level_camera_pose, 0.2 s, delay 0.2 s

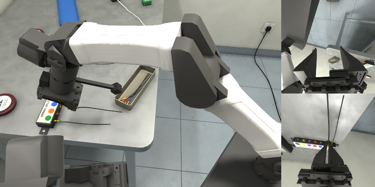R -184 502 327, -38 93 2, -2 1 -100, 5. L -47 440 55, 36 84 40, -93 37 6, 75. Camera 559, 1 80 60, 100 -1 0
R454625332462593502498501400005 L488610264536584540407537506075

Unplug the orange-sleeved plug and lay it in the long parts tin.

R459614335456590494523504403000
